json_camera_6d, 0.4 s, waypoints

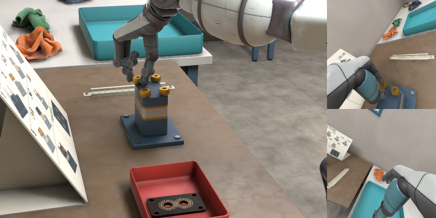R 56 -595 1698, -1 92 40, -99 4 -12, 119, tips 21 -14 152, 30 130 154, 6 130 155. L -66 -79 1300, -1 92 39, 85 21 -48, 8, tips 23 -36 153, 24 -75 155, 9 -54 89. Camera 585, 1 -92 -40
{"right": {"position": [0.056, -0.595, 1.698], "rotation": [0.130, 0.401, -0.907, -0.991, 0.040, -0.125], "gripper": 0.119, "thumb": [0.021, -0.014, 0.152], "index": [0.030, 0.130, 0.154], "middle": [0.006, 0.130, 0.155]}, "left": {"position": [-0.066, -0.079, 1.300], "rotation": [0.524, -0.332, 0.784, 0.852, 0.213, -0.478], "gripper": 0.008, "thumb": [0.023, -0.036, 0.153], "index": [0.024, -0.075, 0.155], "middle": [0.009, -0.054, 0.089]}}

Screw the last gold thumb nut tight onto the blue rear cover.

{"right": {"position": [0.056, -0.595, 1.699], "rotation": [0.130, 0.400, -0.907, -0.991, 0.040, -0.124], "gripper": 0.119, "thumb": [0.021, -0.014, 0.152], "index": [0.030, 0.130, 0.154], "middle": [0.006, 0.130, 0.155]}, "left": {"position": [-0.067, -0.081, 1.303], "rotation": [0.855, -0.196, 0.480, 0.518, 0.345, -0.783], "gripper": 0.000, "thumb": [0.023, -0.052, 0.149], "index": [0.026, -0.060, 0.150], "middle": [0.009, -0.054, 0.084]}}
